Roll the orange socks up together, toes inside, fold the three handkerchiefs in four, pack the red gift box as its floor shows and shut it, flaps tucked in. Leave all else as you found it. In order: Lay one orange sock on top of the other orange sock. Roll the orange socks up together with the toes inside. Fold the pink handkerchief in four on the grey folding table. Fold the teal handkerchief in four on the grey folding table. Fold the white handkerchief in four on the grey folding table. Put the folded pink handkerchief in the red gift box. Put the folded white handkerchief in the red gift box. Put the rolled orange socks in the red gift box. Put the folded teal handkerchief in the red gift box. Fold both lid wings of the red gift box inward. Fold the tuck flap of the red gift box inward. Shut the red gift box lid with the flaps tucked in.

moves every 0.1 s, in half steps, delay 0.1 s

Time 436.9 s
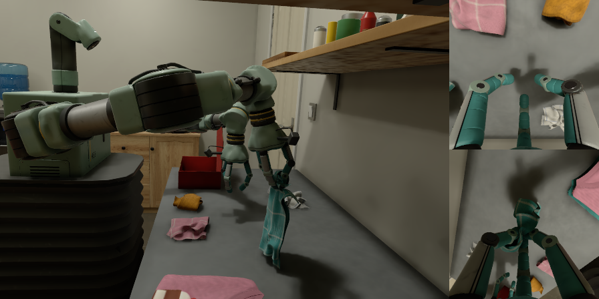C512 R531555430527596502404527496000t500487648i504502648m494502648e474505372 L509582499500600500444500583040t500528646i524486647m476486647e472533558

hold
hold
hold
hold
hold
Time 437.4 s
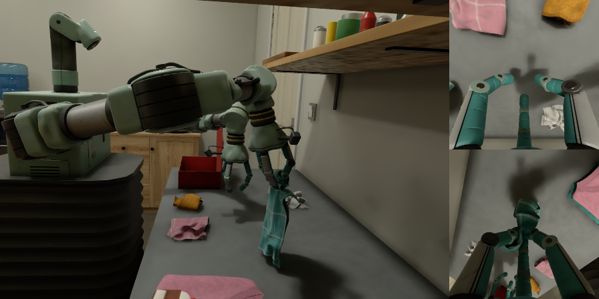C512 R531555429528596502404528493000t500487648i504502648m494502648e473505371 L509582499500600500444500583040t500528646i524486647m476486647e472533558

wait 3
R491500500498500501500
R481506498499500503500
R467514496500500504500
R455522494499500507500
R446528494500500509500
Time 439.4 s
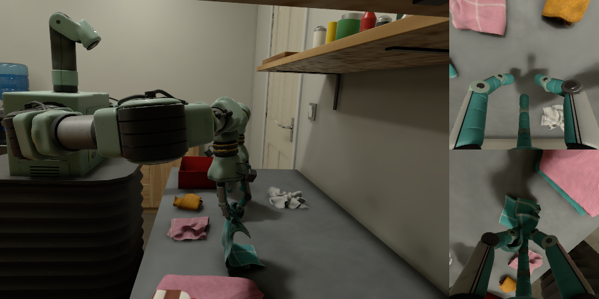C512 R503576427511599500401511493000t500487648i504502648m494502648e470516361 L509582499500600500444500583040t500528646i524486647m476486647e472533558

R434536496500500513500
R432534497499500512500
R432532497499500512500
R429530496
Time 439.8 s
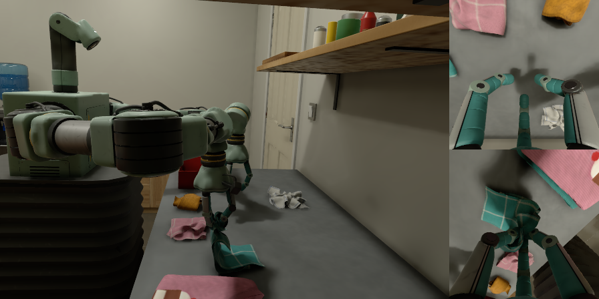C512 R493582426504600500400504493000t500487648i504502648m494502648e468520359 L509582499500600500444500583040t500528646i524486647m476486647e472533558

R429526496499500507500
R427522495
R425518496
R425516496
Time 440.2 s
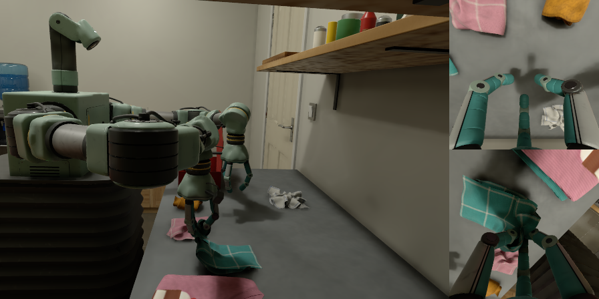C512 R484586425500600500400500493000t500487648i504502648m494502648e467523357 L509582499500600500444500583040t500528646i524486647m476486647e472533558

R425514496
R428512496
R432508497
R444506498
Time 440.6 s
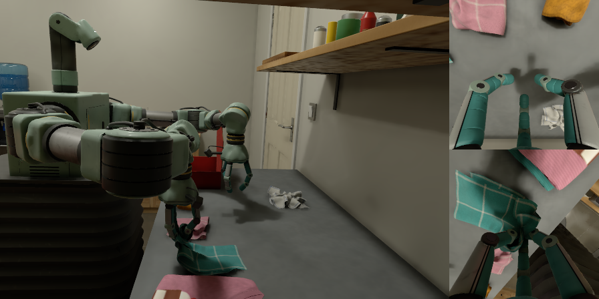C512 R471589424500600500400500493000t500487648i504502648m494502648e465526355 L509582499500600500444500583040t500528646i524486647m476486647e472533558

R457502498
R473500499
R485498501
hold
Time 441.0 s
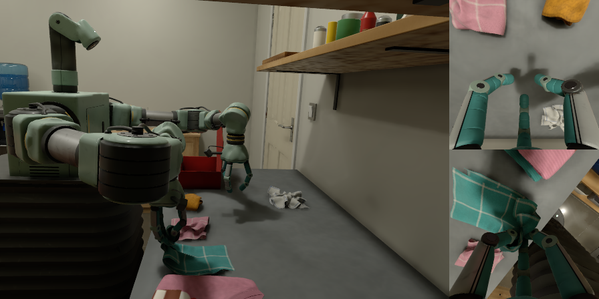C512 R464590424500600500400500493000t500487648i504502648m494502648e465527354 L509582499500600500444500583040t500528646i524486647m476486647e472533558

hold
hold
R501500502
R508504503499498498500
R516510506501496497500
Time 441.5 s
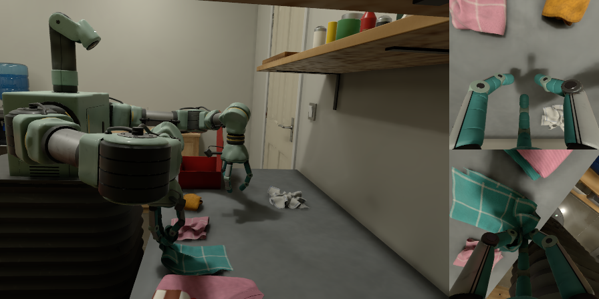C512 R463591424499600500400499493000t500487648i504502648m494502648e465527354 L509582499500600500444500583040t500528646i524486647m476486647e472533558

R524514509501494497500
R529520511
R534522511500494500500
R536524510500494500500
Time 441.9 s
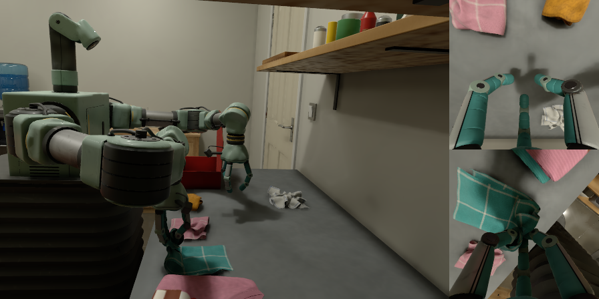C512 R466593425500600500400500491000t500487648i504502648m494502648e466528355 L509582499500600500444500583040t500528646i524486647m476486647e472533558

R538524511500492500500
R538524511
R540524510499494498500
R540522510499494498500
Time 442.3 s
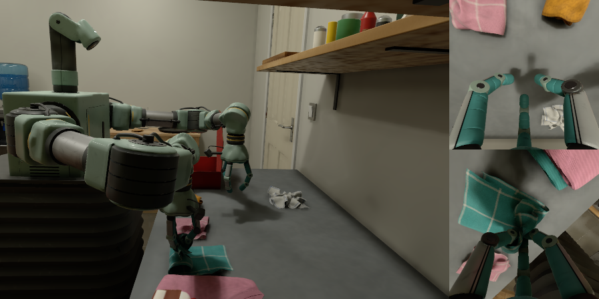C512 R473597426500600500401500487000t500487648i504502648m494502648e467530357 L509582499500600500444500583040t500528646i524486647m476486647e472533558

R541520512
R541516512500494500500
R541514512
R540512510
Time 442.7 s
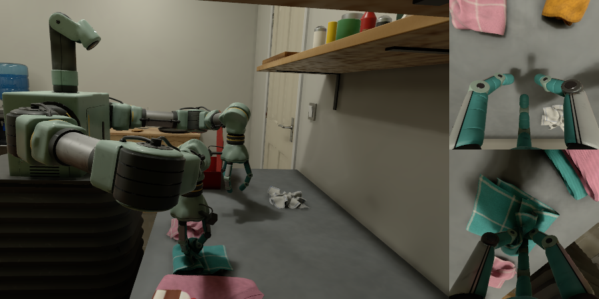C512 R480601428500600500401500484000t500487648i504502648m494502648e469532359 L509582499500600500444500583040t500528646i524486647m476486647e472533558

R538510511
R531506510501498497500
R523502507
R515500504
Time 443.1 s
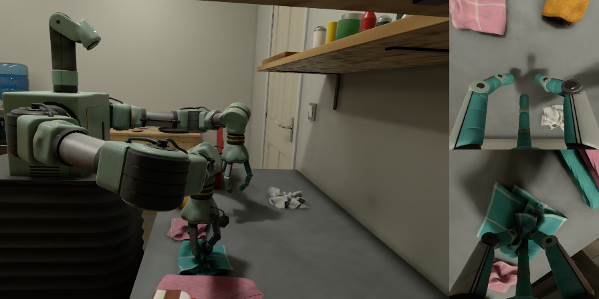C512 R486603429500600500401500483000t500487648i504502648m494502648e470533362 L509582499500600500444500583040t500528646i524486647m476486647e472533558

R508498503500500500500
hold
hold
hold
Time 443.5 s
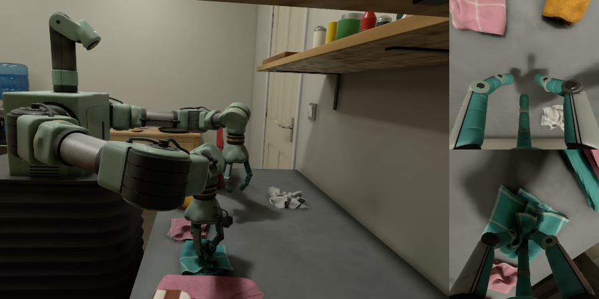C512 R488603430500600500402500483000t500487648i504502648m494502648e471533362 L509582499500600500444500583040t500528646i524486647m476486647e472533558

Rt500503497i494497496m507497495
Rt500495498i504503500m496504500
Rt500493500
Rt500490502i504504500m498503500
Rt500488502i501501499m500501499
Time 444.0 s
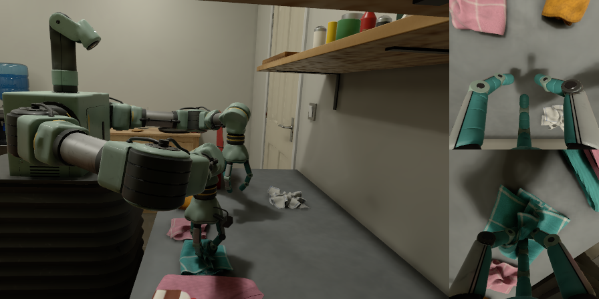C512 R488603430500600500402500483004t500485646i507503647m492503648e471533362 L509582499500600500444500583040t500528646i524486647m476486647e472533558

Rt500489502
Rt500489501
Rt500489501
Rt500489500
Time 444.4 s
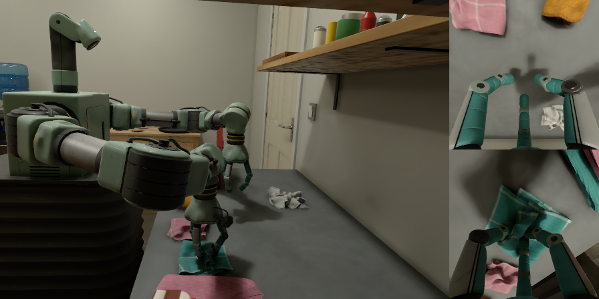C512 R488603430500600500402500483016t500471649i508505647m492505647e471533362 L509582499500600500444500583040t500528646i524486647m476486647e472533558

Rt500489500
Rt500489499
Rt500489499
Rt500489499
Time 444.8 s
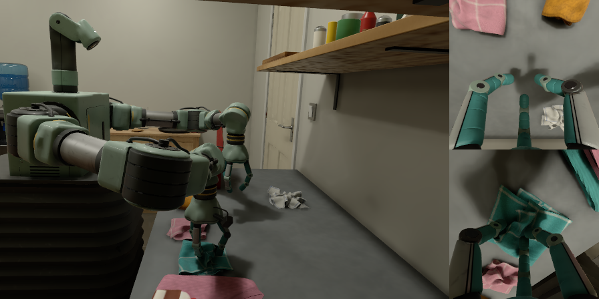C512 R488603430500600500402500483026t500455649i508505646m492505647e471533362 L509582499500600500444500583040t500528646i524486647m476486647e472533558

Rt500489498
Rt500492498
R501500502t500495499
R505502502
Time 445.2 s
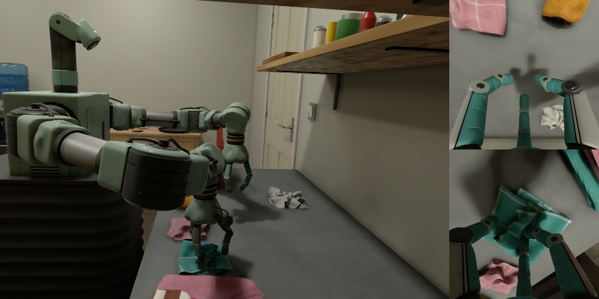C512 R488603430500600500402500483034t500443647i508505646m492505647e471533362 L509582499500600500444500583040t500528646i524486647m476486647e472533558

R512504503
R518504505
R525502506
R528498507
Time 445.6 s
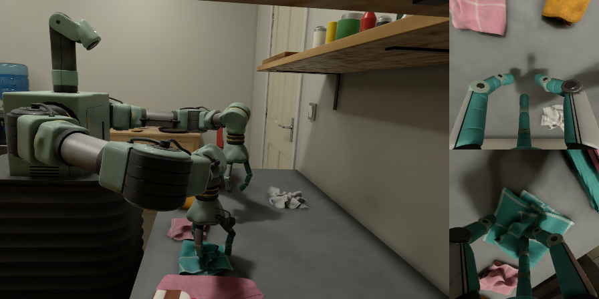C512 R489604430500600500402500483036t500440647i508505646m492505647e471533363 L509582499500600500444500583040t500528646i524486647m476486647e472533558

R530494508
R530490508
R527482505
R521474503
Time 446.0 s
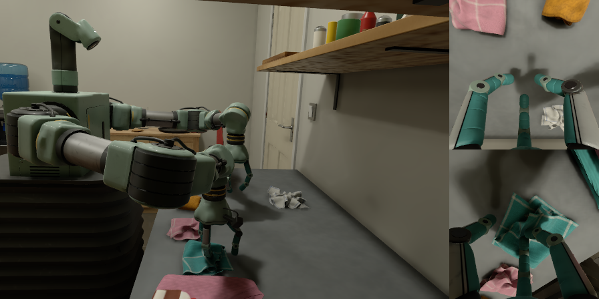C512 R494604431500600500401500483036t500440647i508505646m492505647e473533365 L509582499500600500444500583040t500528646i524486647m476486647e472533558

R515468504
R511464504
R508464503
R508464503
